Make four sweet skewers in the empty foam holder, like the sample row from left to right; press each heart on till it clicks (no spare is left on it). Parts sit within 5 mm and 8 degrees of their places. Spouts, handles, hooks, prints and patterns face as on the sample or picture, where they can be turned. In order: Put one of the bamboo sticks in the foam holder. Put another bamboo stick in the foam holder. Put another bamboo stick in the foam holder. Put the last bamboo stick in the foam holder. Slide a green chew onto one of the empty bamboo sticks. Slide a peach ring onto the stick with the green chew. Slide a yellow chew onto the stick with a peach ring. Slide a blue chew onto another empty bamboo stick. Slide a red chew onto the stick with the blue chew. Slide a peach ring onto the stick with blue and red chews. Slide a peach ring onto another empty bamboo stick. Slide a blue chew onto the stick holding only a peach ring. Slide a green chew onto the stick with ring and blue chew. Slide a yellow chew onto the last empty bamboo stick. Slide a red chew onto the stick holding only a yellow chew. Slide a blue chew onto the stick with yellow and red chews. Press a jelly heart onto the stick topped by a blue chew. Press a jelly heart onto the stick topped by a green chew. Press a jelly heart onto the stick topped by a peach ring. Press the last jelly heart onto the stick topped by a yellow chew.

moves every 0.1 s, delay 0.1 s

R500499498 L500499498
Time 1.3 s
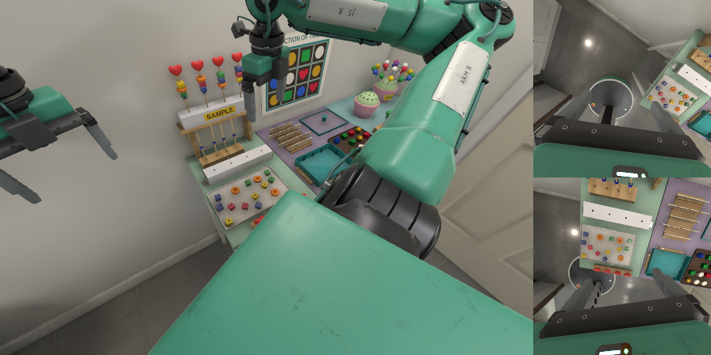C549 R504572363501600500559500580110e595531355 L423568304501600500560500580110e379525222

hold
L500497499
R501499499e500499502 L501495499e500496502
Re500498503 L501492499e500493501
Re500497503 L501490498e500491501
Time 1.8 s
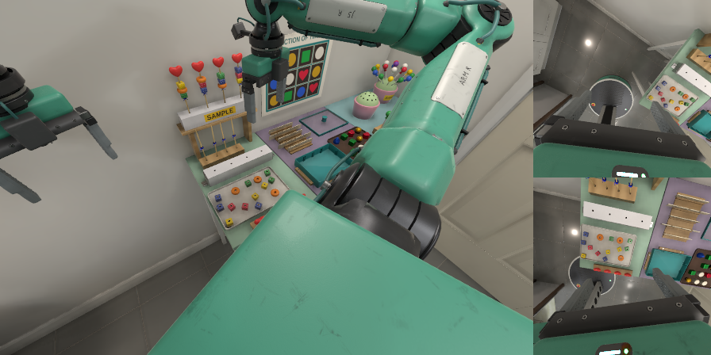C549 R504574363501600500559500580110e595532355 L423569304501600500560500580110e379525222

Re499497503 L500489498e500491501
R500500498e500496503 L500486498e500488501
Re500496504 L500485498e500486501
Re500496504 L500483499e500484501
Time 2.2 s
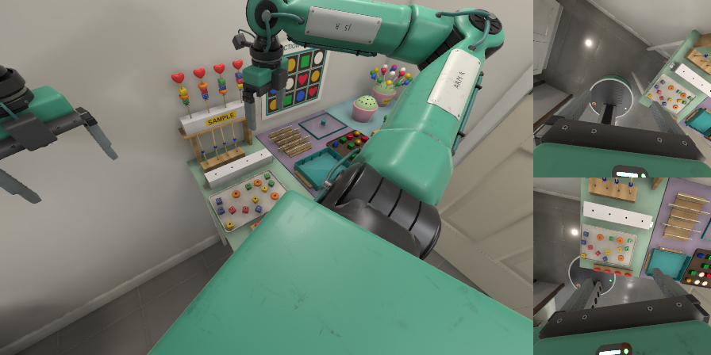C549 R504579363501600500559500580110e595536357 L423568304501600500560500580110e379525222

Re500495504 L500482499e500483501
Re500495504 L501480498e500482501
Re500494503 L501479498e500481501
Re500492503 L500478498e501480501
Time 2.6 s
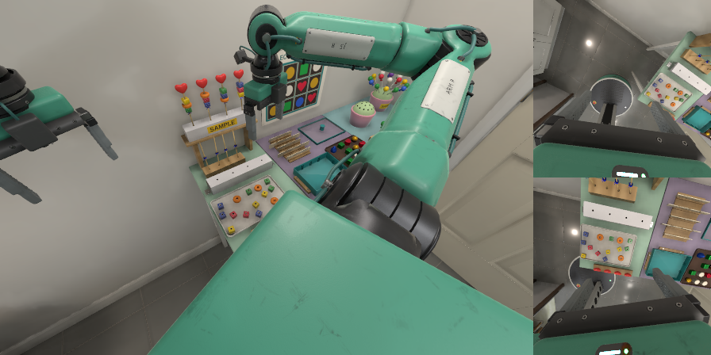C549 R504587363501600500559500580110e596542358 L423568304501600500560500580110e379525222

Re500490502 L500477499e501480501
Re500487501 L500477499e501480501
Re500485501 L500476498e501480501
R501499499e500483501 L500476498e501480501
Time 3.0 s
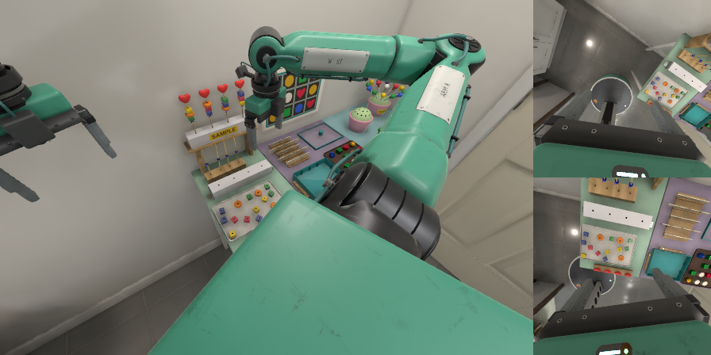C549 R504595363501600500559500580110e596544358 L423567304501600500560500580110e380524222

Re499483501 L500478498e500481502
Re499482502 L501479498e500480502
Re498481502 L501478498e500479501
Re498482502 L500478498e500479501
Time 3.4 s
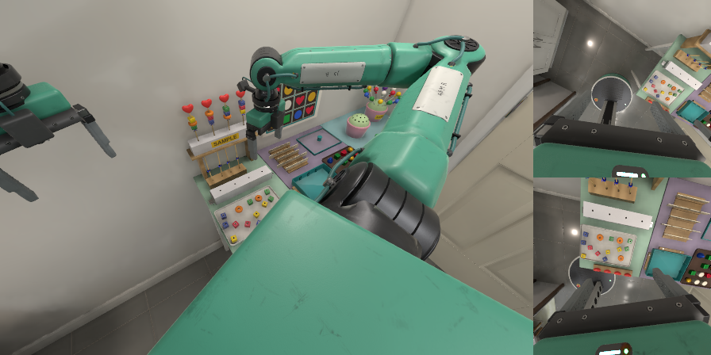C549 R504605363501600500559500580110e596545358 L423567304501600500560500580110e380524222

Re498484503 L500479498e500479501
Re497485503 L500480498e500480502
Re497486504 L500481499e500481502
Re497490504 L500483499e500483502
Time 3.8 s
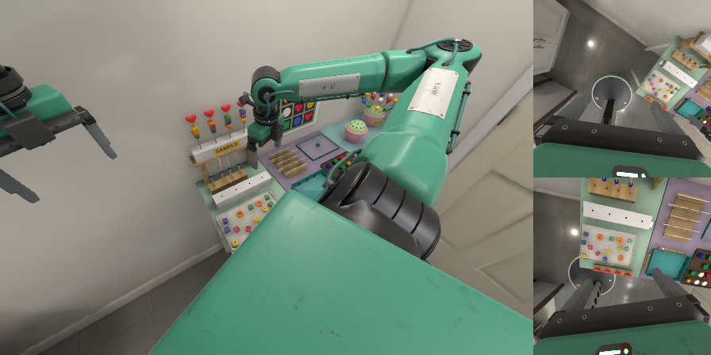C549 R504614363501600499559500580110e596547359 L423568304501600500560500580110e379525222

Re497493503 L501485498e500486501
R500498499e498495503 L501487498e501489501
Re498497502 L500488498e501490501
Re498498502 L500490498e500492501
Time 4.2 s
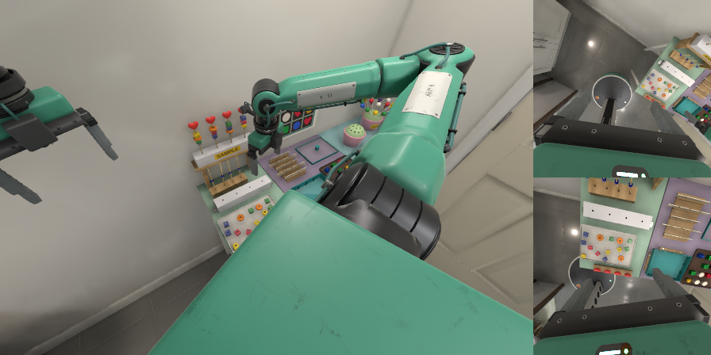C549 R504620363501600500559500580110e595548360 L423568304501600500560500580110e380525222

L500492498e500494502
L501495498e500497501
L501497498
hold
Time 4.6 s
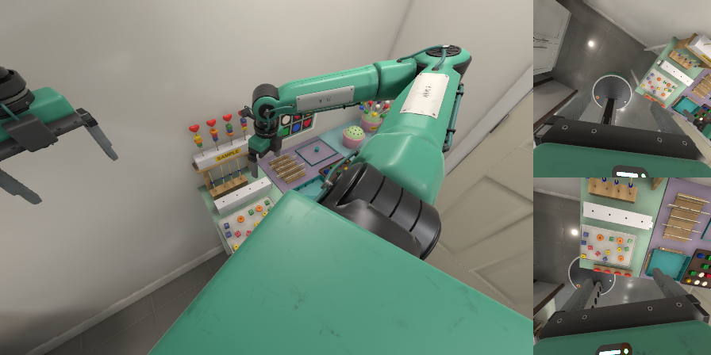C549 R504622363501600500559500580110e595549360 L423569304501600500560500580110e379525222

hold
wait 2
R499499496500501501500
R496499494498503502500
R492500490496505504500
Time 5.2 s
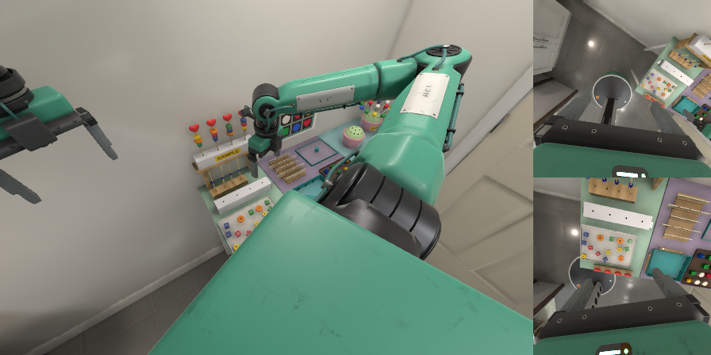C549 R504622362500600499560501580110e595549360 L423568304501600500560500580110e380525222

R487501487494507507500
R483501483492510509500
R479499480490513510500 L500499498
R475497477487515511500
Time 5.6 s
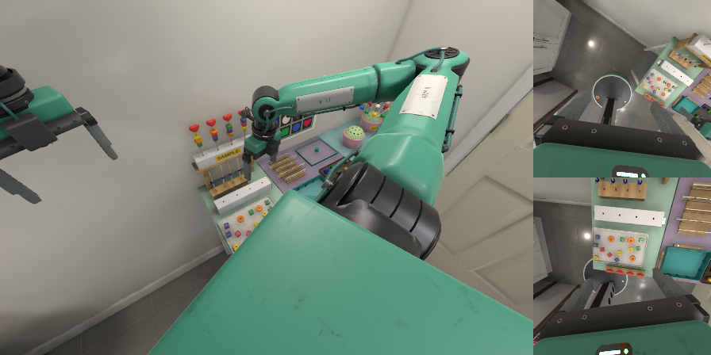C549 R497623357489599490569515571110e595551360 L423568304501600500560500580110e380525222

R472495475484518512500
R468492473481521513500
R465488472478523513500
R463484474475526513500
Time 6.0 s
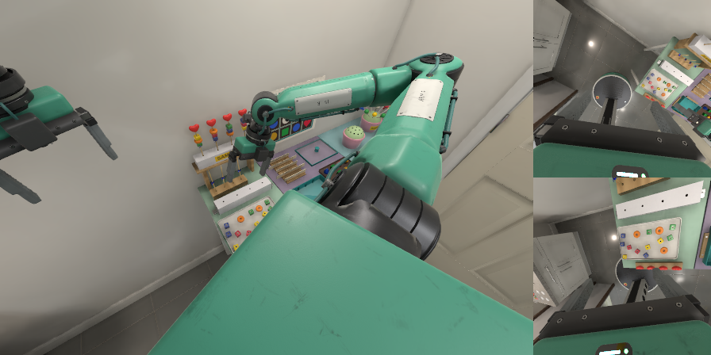C549 R485620346467590473580542542110e594555361 L423568304501600500560500580110e379525222

R461479476472528513500
R460474480469531512500
R460470486465532511500
R461467493461534510500
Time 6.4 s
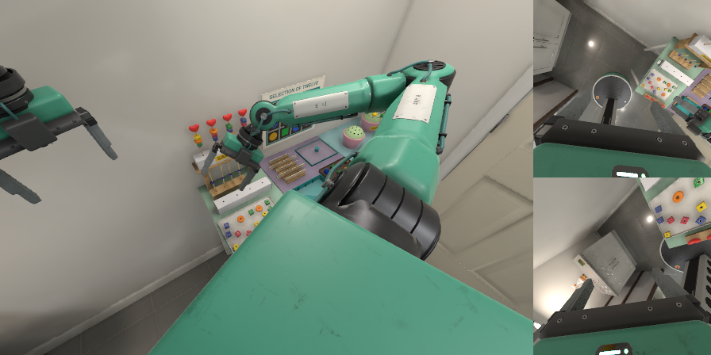C549 R468612338438567460577562485110e593558362 L423568304501600500560500580110e380525222

R463465501458535509500
R466465510455536508500
R470468520451536508500
R475472529448537507500
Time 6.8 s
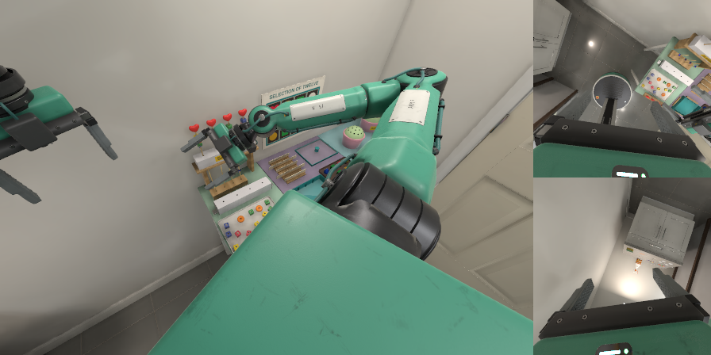C549 R453598340412534468544537418110e592563362 L423568304501600500560500580110e380525222

R481478538445537506500
R488485543443537507500
R495496548441538507500e495516502
R503507549439538508500
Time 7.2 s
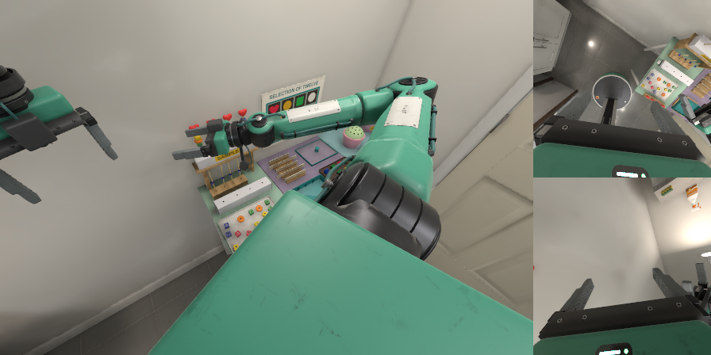C549 R445590357401512503493461408110e591568363 L423568304501600500560500580110e380525222

R510515547439538509500
R516525541440537509500e494516501
R520530533443537509500e493514502
R523533524446536509500
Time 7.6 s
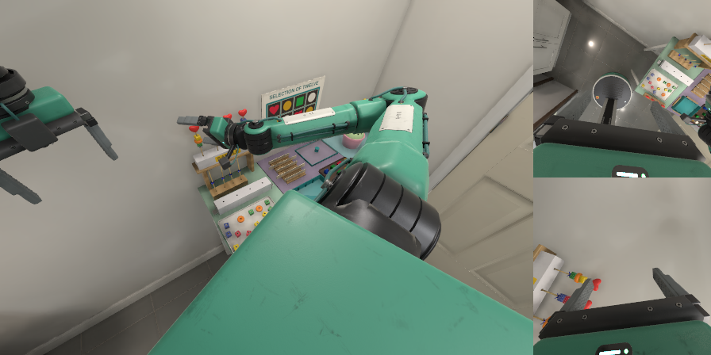C549 R450599377412522543469406485110e589574363 L423569304501600500560500580110e380525222

R524535514449535509500
R525535506453535508500
R525534498456535507500e493514502
R525531492460533506500
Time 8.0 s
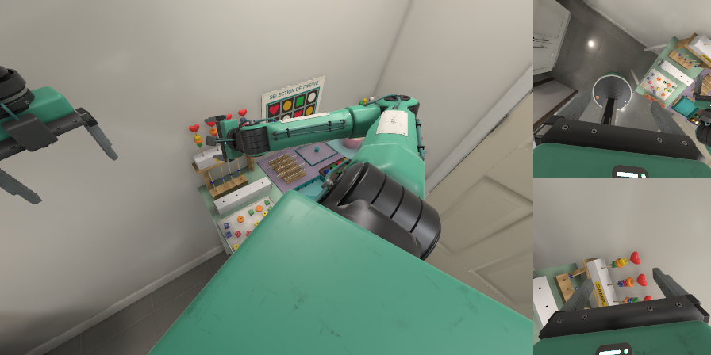C549 R460614382435551557494422563110e587579364 L423568304501600500560500580110e380525222

R523527487463532505500
R523525482466531503500
R522522479470530501500
R521518478474528500500e494510501
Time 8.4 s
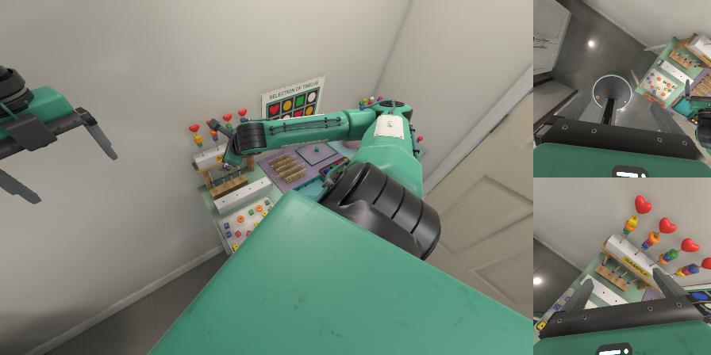C549 R470626377457576549535464587110e585584364 L423568304501600500560500580110e380525222

R519515477476525499500e495507501
R518512477479523498500e495508500
R517509478482521497500e495508500
R516506479485518496500
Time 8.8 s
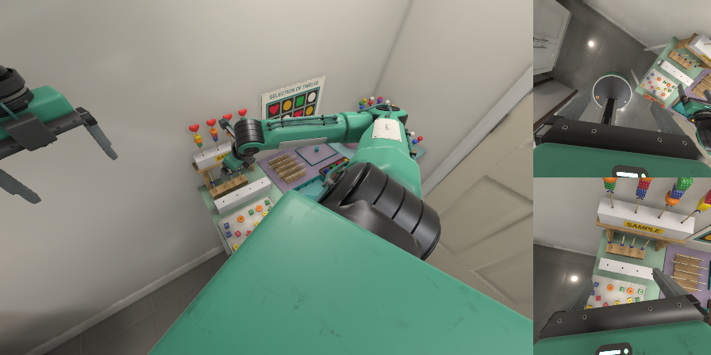C549 R478632368474590533565491575110e584586364 L423568304501600500560500580110e380525222

R514504482487516496500
R511503484490513496500
R509502487492510496500
R507501489494508497500
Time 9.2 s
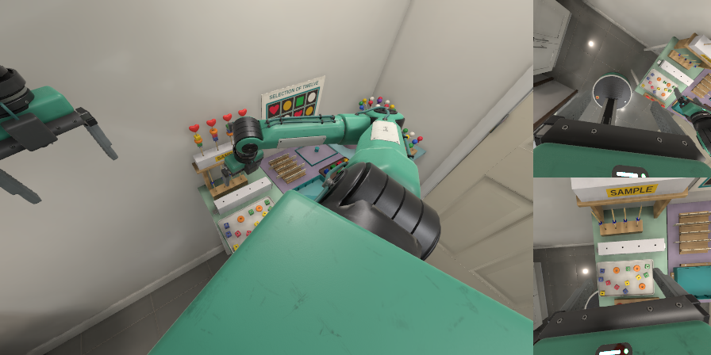C549 R483634361485596522580499560110e583588364 L423568304501600500560500580110e380525222

R505500492496505498500
R503499495498503499500
hold
hold
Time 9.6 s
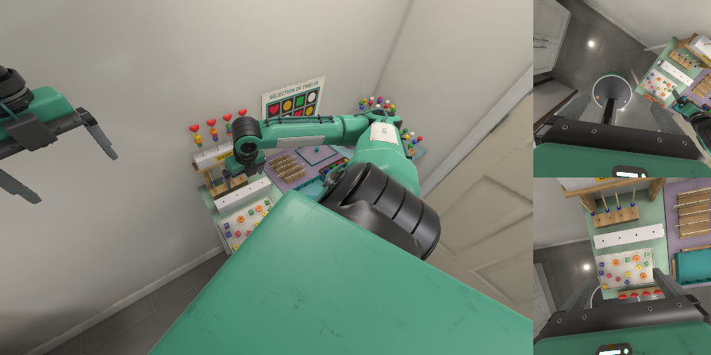C549 R485635359489598517584500554110e582588364 L423568304501600500560500580110e380525222

hold
hold
hold
R500498497
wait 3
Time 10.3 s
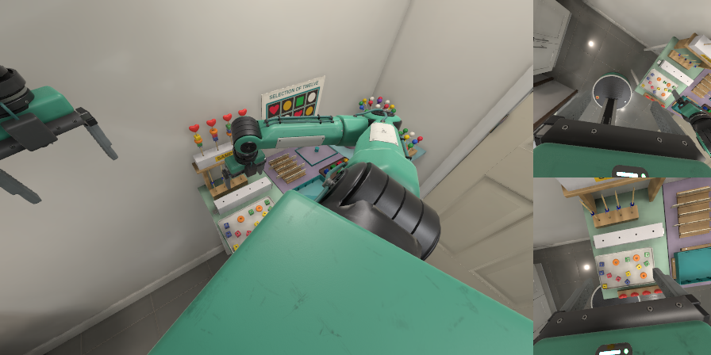C549 R485634358489598517584500554110e582589364 L423568304501600500560500580110e380525222

R491502506500500500460
R481506514500500500460
R471511521500499500460
R465513524500499500460
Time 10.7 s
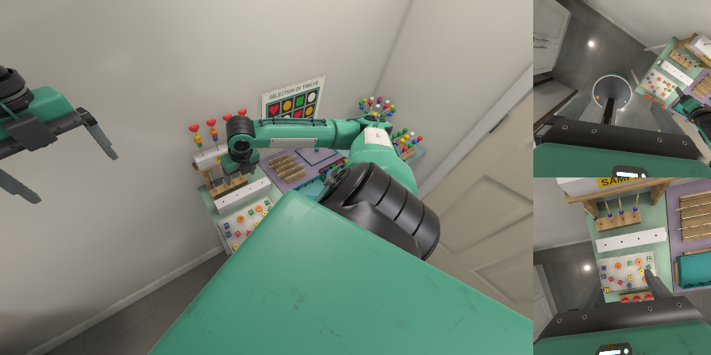C549 R478637364489598517584500554066e575596364 L423568304501600500560500580110e379525222

R462513526500500500464
R462513527
R462513527
R463513526
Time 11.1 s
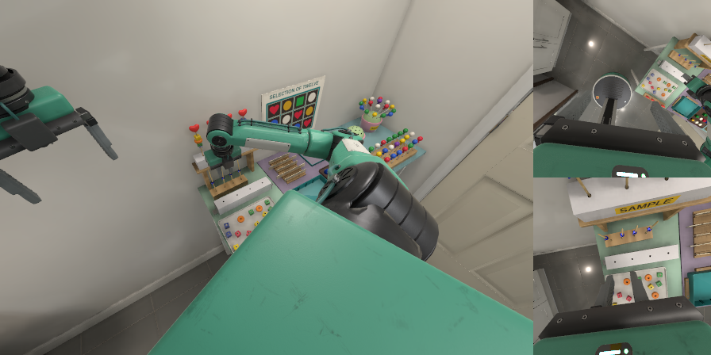C549 R462643376489598516584500554030e559607365 L424568304501600500560500580110e380525222

R463513526
R465512525
R472509520
R480506514
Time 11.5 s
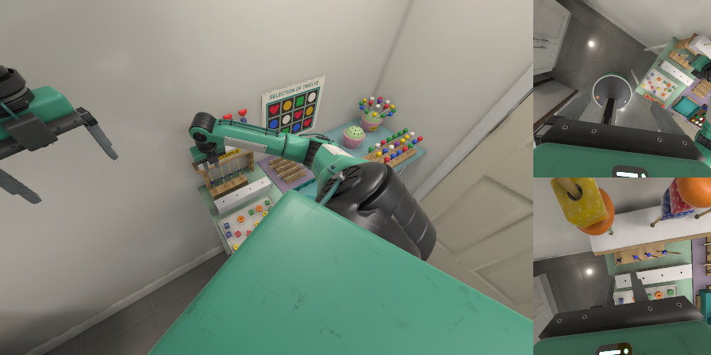C549 R447649387489598517584500554030e544612365 L424568304501600500560500580110e380525222

R490502506
R498499501501500501500
R501499499
hold
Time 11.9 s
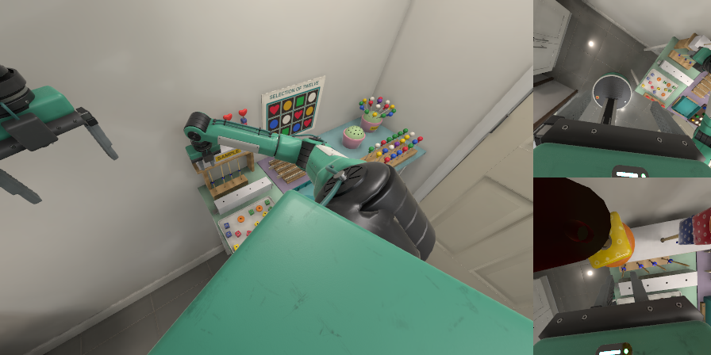C549 R445650389489598517584500554030e541612365 L424568304501600500560500580110e380525222

R500501499
R500510501
R501521503
R501529502
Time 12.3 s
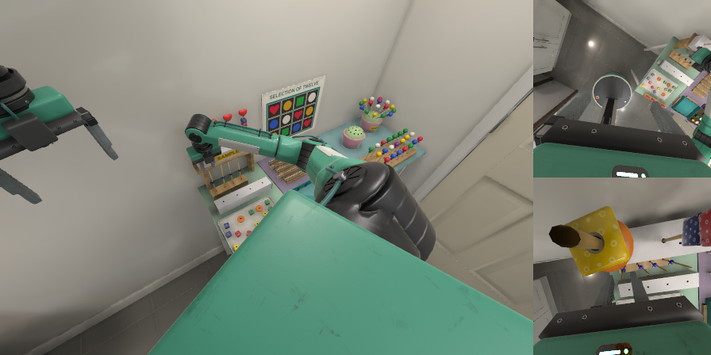C549 R445654390489598517584500554030e542613364 L424568304501600500560500580110e380525222

R501532500
R501527499
R501518499
R500509498
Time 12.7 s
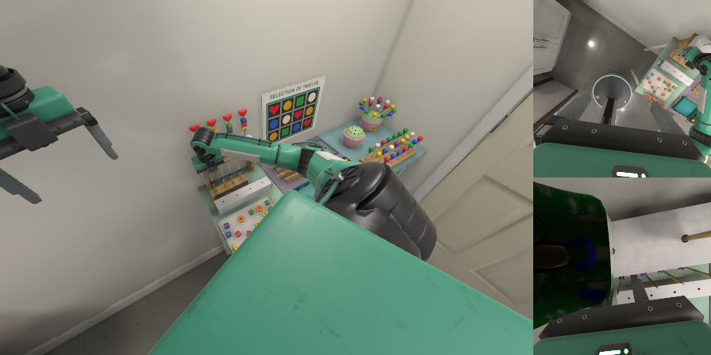C549 R445666390489598517584500554030e542617361 L424568304501600500560500580110e380525222

R500504498
R500501499
hold
hold
